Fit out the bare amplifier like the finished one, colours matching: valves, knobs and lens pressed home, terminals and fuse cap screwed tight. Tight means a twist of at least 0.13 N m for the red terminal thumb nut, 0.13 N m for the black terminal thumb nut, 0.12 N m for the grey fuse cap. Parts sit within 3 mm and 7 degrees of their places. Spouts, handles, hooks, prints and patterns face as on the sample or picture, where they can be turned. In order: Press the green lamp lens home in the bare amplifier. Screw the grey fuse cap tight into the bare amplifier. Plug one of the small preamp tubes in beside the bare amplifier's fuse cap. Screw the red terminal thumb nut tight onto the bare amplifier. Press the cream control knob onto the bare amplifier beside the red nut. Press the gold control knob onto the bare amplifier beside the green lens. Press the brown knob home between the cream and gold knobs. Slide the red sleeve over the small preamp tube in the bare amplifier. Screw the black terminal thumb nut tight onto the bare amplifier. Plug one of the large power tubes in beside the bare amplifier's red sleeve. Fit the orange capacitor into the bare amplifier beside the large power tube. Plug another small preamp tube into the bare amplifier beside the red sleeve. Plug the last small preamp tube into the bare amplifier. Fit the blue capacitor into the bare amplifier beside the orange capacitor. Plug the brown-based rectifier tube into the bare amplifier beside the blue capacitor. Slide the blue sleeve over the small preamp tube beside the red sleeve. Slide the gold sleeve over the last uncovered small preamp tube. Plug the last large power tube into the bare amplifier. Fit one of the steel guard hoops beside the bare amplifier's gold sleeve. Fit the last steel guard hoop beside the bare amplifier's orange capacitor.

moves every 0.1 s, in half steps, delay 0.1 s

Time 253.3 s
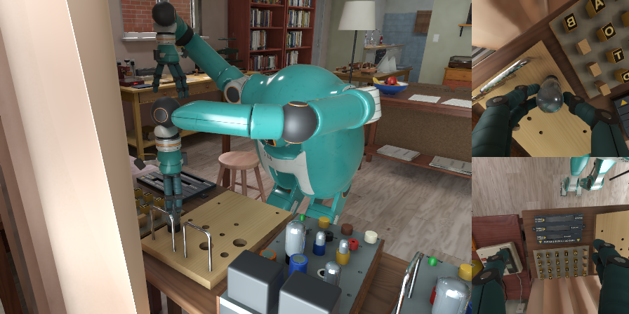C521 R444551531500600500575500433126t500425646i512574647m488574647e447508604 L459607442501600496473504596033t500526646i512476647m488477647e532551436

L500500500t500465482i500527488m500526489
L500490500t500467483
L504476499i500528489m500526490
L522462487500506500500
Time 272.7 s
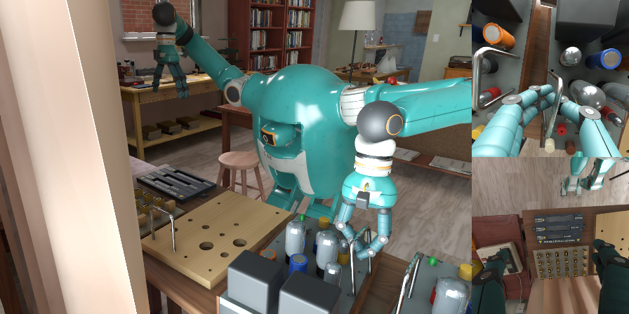C521 R444551531500600500575500433126t500425646i512574647m488574647e447508604 L555596381496599487416503554000t500501642i512496646m488496646e624533423

Lt500485491i500516491m500516491
Lt500492496i500511495m500510495
Lt500499499i500504498m500504498
Lt500506503i500499501m500499501
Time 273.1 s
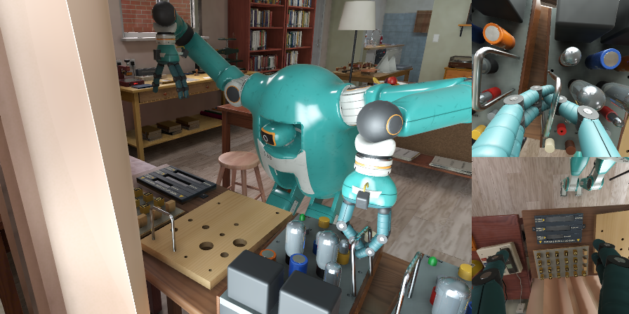C521 R444551531500600500575500433126t500425646i512574647m488574647e447508604 L555596381496599487416503554000t500499641i512498645m488498645e624533423

Lt500506503i500498501m500498501
Lt500506502
Lm500499500
L500498502502500498500m500499500
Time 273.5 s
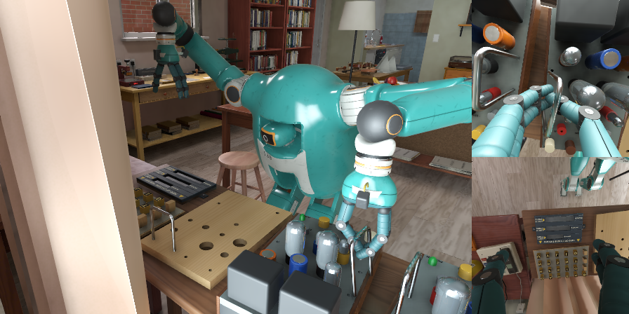C521 R444551531500600500575500433126t500425646i512574647m488574647e447508604 L555596381496599487416503554000t500501642i512497646m488497646e624533423

L499494504505500495500
L497488505509502494500i500499500
L497486505510502492500t500505502
L497486507510502490500m500498501
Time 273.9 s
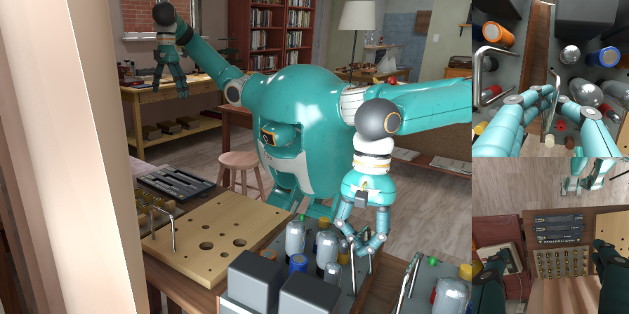C521 R444551531500600500575500433126t500425646i512574647m488574647e447508604 L555595382499600491416504555000t500502641i512497646m488497646e622533422

L497486507508502490500
L499488504507502494500i500498501
L500490500t500503502i500499500m500499500
L500490498t500490495i500510495m500510494
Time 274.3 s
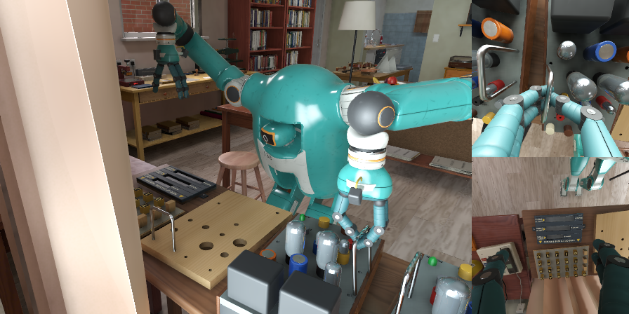C521 R444551531500600500575500433126t500425646i512574647m488574647e447508604 L555592383505600498417506556000t500503641i512497646m488496646e618532420

L499490496t500480487i500519488m500519488
L501490494t500476484i500522486m500522486
L501492494
L501494496
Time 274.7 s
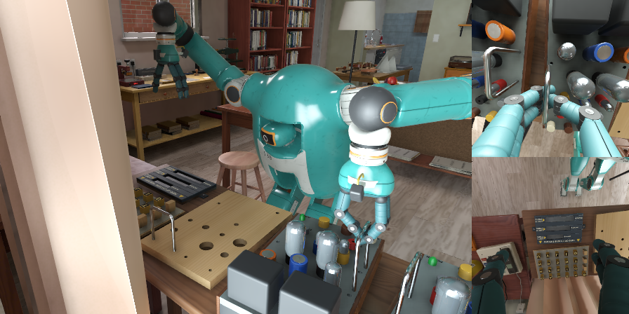C521 R444551531500600500575500433126t500425646i512574647m488574647e447508604 L555590382505600498418505556000t500499640i512499644m488499644e618532420

Lm500520488
Li500520488m500521488
hold
hold
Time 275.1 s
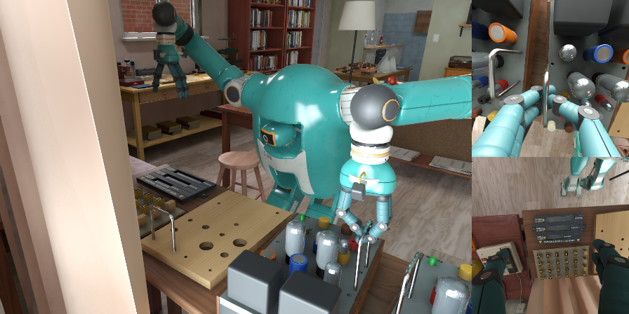C521 R444551531500600500575500433126t500425646i512574647m488574647e447508604 L555589382505600498418505556000t500498640i512500644m488499644e618532420

L500502500
L498504500500498502500
L498508500503498503500i500520488
L496512501503498505500
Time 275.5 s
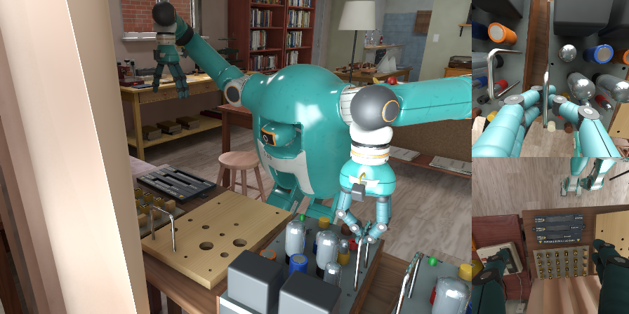C521 R444551531500600500575500433126t500425646i512574647m488574647e447508604 L555589382505600498417505556000t500498640i512500644m488500644e618532420

L496510501503498505500
L498506500503498503500
L500504500
hold
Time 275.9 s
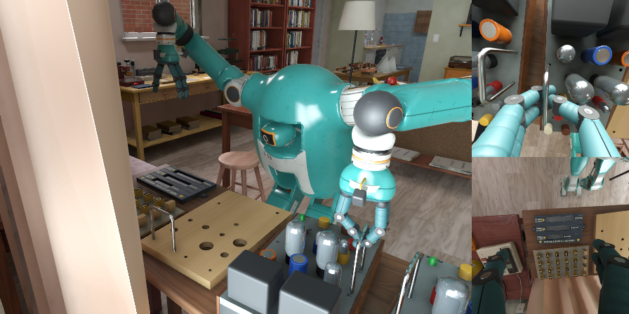C521 R444551531500600500575500433126t500425646i512574647m488574647e447508604 L554591382501600500416501555000t500498640i512500644m488500644e618533420

hold
L498500502500502500500
L497500503500504500500
L497500503500504500500
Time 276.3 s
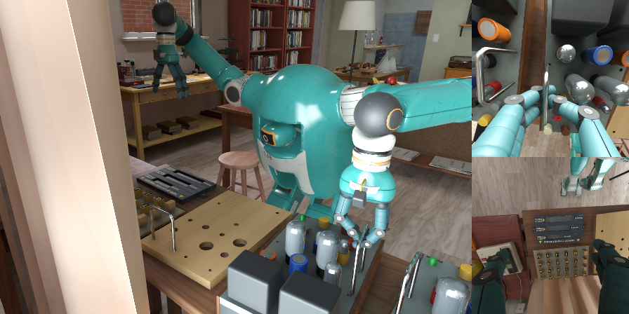C521 R444551531500600500575500433126t500425646i512574647m488574647e447508604 L554592382501600501416501555000t500498640i512500644m488500644e618533420

L497502503
L498504502500502500500
L500506500
L500506500
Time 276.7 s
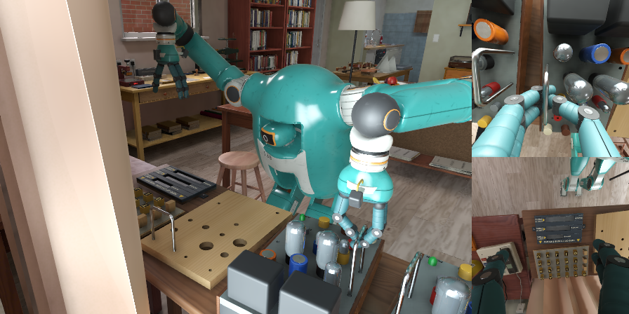C521 R444551531500600500575500433126t500425646i512574647m488574647e447508604 L554592383501600501418501557000t500498640i512500644m488500644e618533420

L500506500
L500506500
L502506500
hold
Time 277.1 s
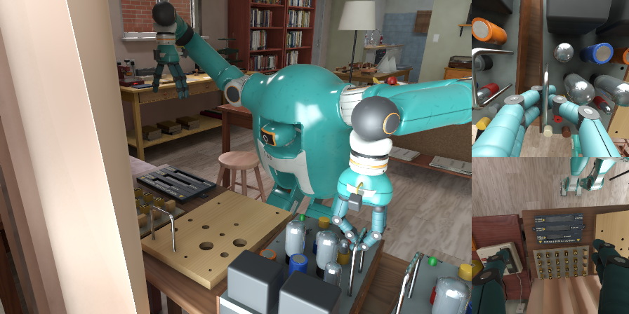C521 R444551531500600500575500433126t500425646i512574647m488574647e447508604 L554594383501600500418501557000t500498640i512500644m488500644e618533420

hold
hold
L500502500
L502504498
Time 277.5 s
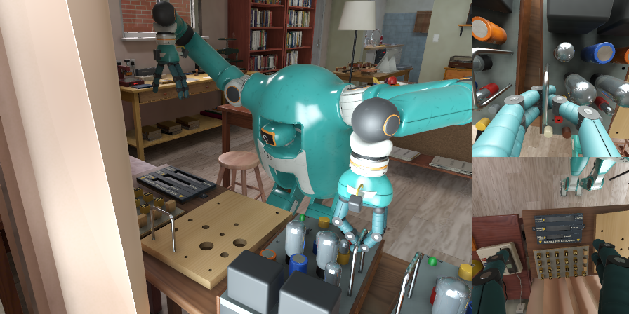C521 R444551531500600500575500433126t500425646i512574647m488574647e447508604 L554594383501600501418501557000t500498640i512500644m488500644e618534420

L503506497
L502508498
L502506500
L500504500
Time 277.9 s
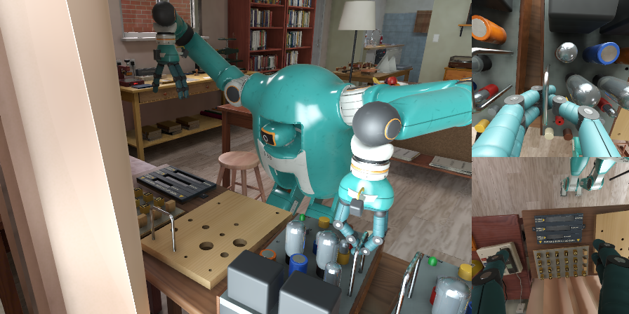C521 R444551531500600500575500433126t500425646i512574647m488574647e447508604 L554596382501600501418501557000t500498640i512500644m488500644e618534420

L500504500
hold
hold
L500500500
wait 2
Lt500489494i500511495m500510495
Lt500501500i500501500m500501500
Lt500501500i500499500m500499500
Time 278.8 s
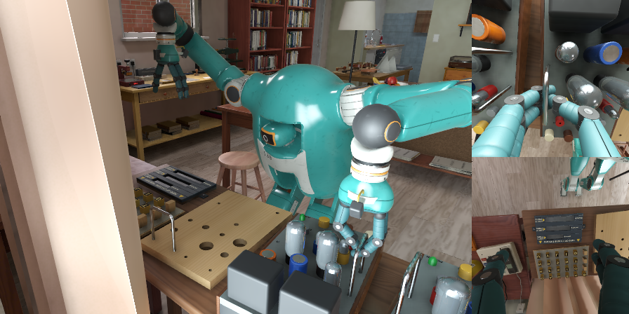C521 R444551531500600500575500433126t500425646i512574647m488574647e447508604 L554597382501600501418501557000t500499641i512499645m488499645e618534420

Lt500513503i500488501m500488501
Lt500516504i500486501m500486501
Lt500517505i500486501m500486501
Lt500512503
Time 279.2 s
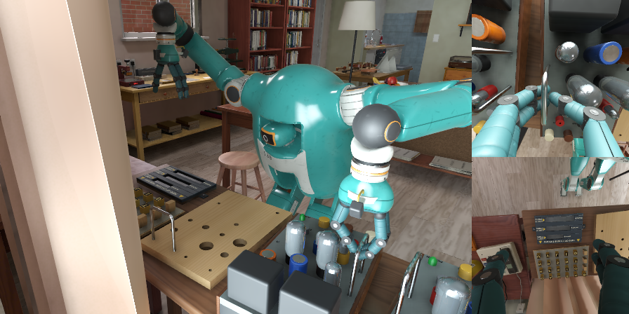C521 R444551531500600500575500433126t500425646i512574647m488574647e447508604 L554597382501600501418501557009t500513644i512487646m488487646e618534420

hold
Lt500505501m500498500
Lt500505501
L500500500
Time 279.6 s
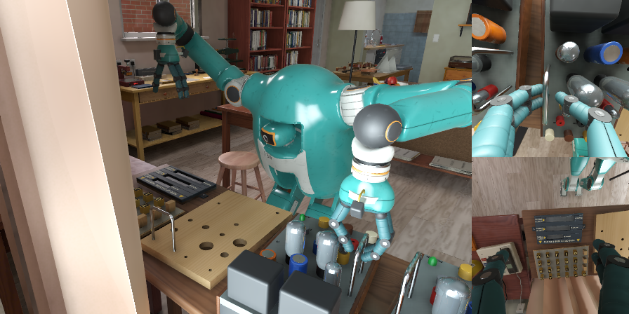C521 R444551531500600500575500433126t500425646i512574647m488574647e447508604 L555597382501600501418501557017t500517645i512483646m488483646e619534420

L502500500500500498500t500505501
L503498497t500505501
L503494497497500497500t500504501
L502488498497498497500t500503501
